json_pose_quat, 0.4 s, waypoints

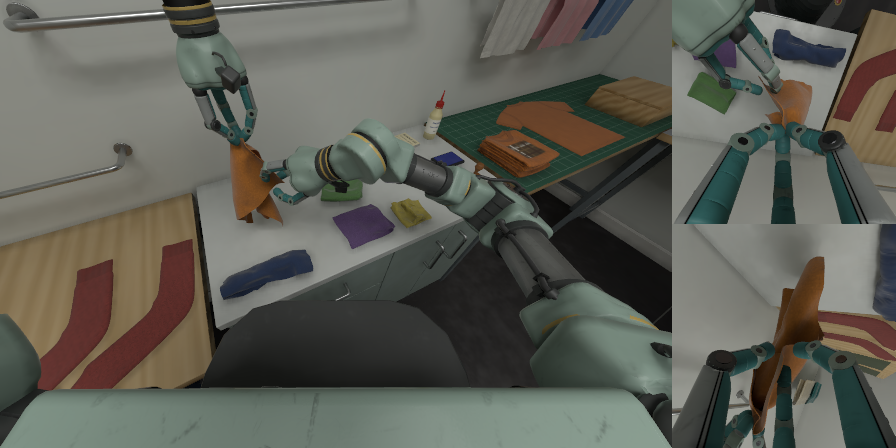R 481 131 641, 35 76 -55, -91 42 0, 25, tips 0 -21 147, 18 10 147, -17 10 147. L 496 185 743, 0 -2 -100, -91 41 -1, 0, tips 0 11 148, 6 -4 147, -5 -4 148. Base. Head 0 52. Camera 102 1 972, 62 0 -79, 0 -100 0
{"right": {"position": [0.481, 0.131, 0.641], "rotation": [0.401, -0.473, 0.741, 0.258], "gripper": 0.025, "thumb": [0.000, -0.021, 0.147], "index": [0.018, 0.010, 0.147], "middle": [-0.017, 0.010, 0.147]}, "left": {"position": [0.496, 0.185, 0.743], "rotation": [0.006, 0.545, -0.838, 0.008], "gripper": 0.000, "thumb": [0.000, 0.011, 0.148], "index": [0.006, -0.004, 0.147], "middle": [-0.005, -0.004, 0.148]}, "base": [0.000, 0.000, 0.000], "head": [-0.002, 0.902]}

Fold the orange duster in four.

{"right": {"gripper": 0.007, "thumb": [0.000, -0.013, 0.147], "index": [0.010, 0.006, 0.146], "middle": [-0.009, 0.005, 0.146]}, "left": {"gripper": 0.016, "thumb": [0.000, -0.010, 0.136], "index": [-0.016, 0.010, 0.131], "middle": [0.017, 0.010, 0.131]}}
